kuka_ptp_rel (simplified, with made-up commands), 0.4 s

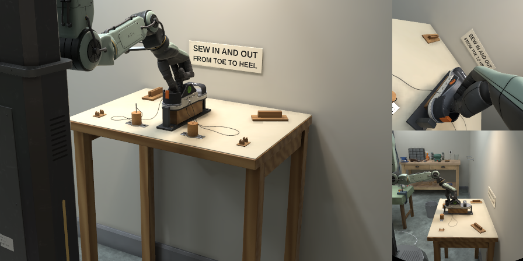R joints -11 -7 106 -18 -62 0, 540 29 915, 5 -29 -96, 99 13 1, 0, tips 20 43 149, 21 69 150, 8 52 90, -13 48 80. Torso joints 817. Base. Camera -889 -977 1380, 79 52 -33, 55 -83 1

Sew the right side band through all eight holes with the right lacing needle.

PTP_REL {A1 0.64, A2 -0.06, A3 -2.07, A4 0.10, A5 2.22, A6 0.04}
GRIP(0.3)
